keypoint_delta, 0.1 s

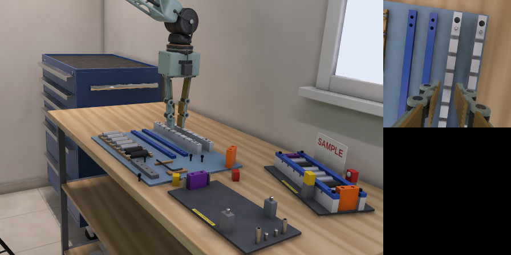R -35 347 1288, 0 100 0, 84 0 55, 28. Base. Camera 429, 2 27 96, 100 -6 0

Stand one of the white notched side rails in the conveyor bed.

R501506500 B500500500
